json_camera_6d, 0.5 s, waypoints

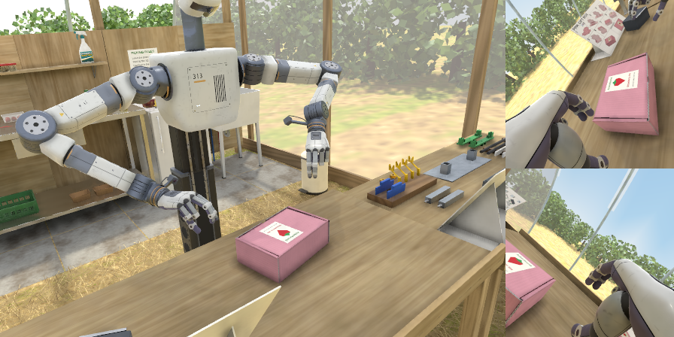R -135 154 1001, 61 79 -2, 63 -50 -59, 63, tips 15 8 124, 23 85 126, 6 86 125, -10 40 66, -22 39 60. L 203 11 1221, 4 98 20, 16 -20 97, 63, tips 15 -8 124, 23 -86 125, 6 -86 125, -10 -40 66, -21 -39 59. Base. Camera 669, -7 -93 -36
{"right": {"position": [-0.135, 0.154, 1.001], "rotation": [0.479, -0.351, 0.805, 0.627, -0.505, -0.593], "gripper": 0.063, "thumb": [0.015, 0.008, 0.124], "index": [0.023, 0.085, 0.126], "middle": [0.006, 0.086, 0.125], "ring": [-0.010, 0.040, 0.066], "little": [-0.022, 0.039, 0.060]}, "left": {"position": [0.203, 0.011, 1.221], "rotation": [-0.986, 0.007, 0.164, 0.159, -0.202, 0.966], "gripper": 0.063, "thumb": [0.015, -0.008, 0.124], "index": [0.023, -0.086, 0.125], "middle": [0.006, -0.086, 0.125], "ring": [-0.010, -0.040, 0.066], "little": [-0.021, -0.039, 0.059]}, "base": [0.000, 0.000, 0.000]}

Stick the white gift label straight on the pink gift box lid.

{"right": {"position": [-0.135, 0.153, 1.003], "rotation": [0.479, -0.352, 0.805, 0.627, -0.505, -0.594], "gripper": 0.063, "thumb": [0.015, 0.008, 0.124], "index": [0.023, 0.085, 0.126], "middle": [0.006, 0.086, 0.125], "ring": [-0.010, 0.040, 0.066], "little": [-0.021, 0.039, 0.059]}, "left": {"position": [0.204, 0.011, 1.221], "rotation": [-0.986, 0.007, 0.164, 0.159, -0.202, 0.966], "gripper": 0.063, "thumb": [0.016, -0.007, 0.125], "index": [0.023, -0.086, 0.125], "middle": [0.006, -0.086, 0.125], "ring": [-0.010, -0.040, 0.066], "little": [-0.021, -0.039, 0.059]}, "base": [0.000, 0.000, 0.000]}
